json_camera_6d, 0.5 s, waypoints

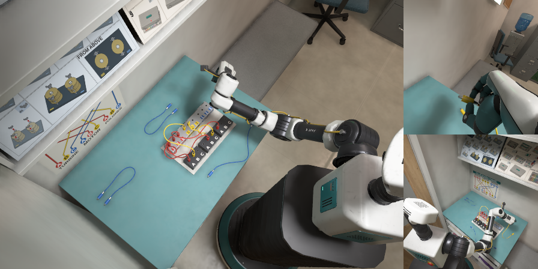R 61 -263 1292, -34 11 94, 43 -86 25, 2, tips 18 34 106, 18 57 107, 6 45 64, -10 42 57, -22 42 51. Base. Camera 1272, 5 -41 -91
{"arm": {"position": [0.061, -0.263, 1.292], "rotation": [-0.836, -0.492, -0.244, 0.434, -0.864, 0.253], "gripper": 0.002, "thumb": [0.018, 0.034, 0.106], "index": [0.018, 0.057, 0.107], "middle": [0.006, 0.045, 0.064], "ring": [-0.010, 0.042, 0.057], "little": [-0.022, 0.042, 0.051]}, "base": [0.000, 0.000, 0.000]}

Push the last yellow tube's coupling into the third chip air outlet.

{"arm": {"position": [0.048, -0.307, 1.168], "rotation": [-0.918, 0.036, -0.394, -0.081, -0.992, 0.099], "gripper": 0.000, "thumb": [0.018, 0.036, 0.105], "index": [0.019, 0.054, 0.107], "middle": [0.006, 0.044, 0.066], "ring": [-0.010, 0.042, 0.058], "little": [-0.021, 0.041, 0.053]}, "base": [0.000, 0.000, -0.001]}
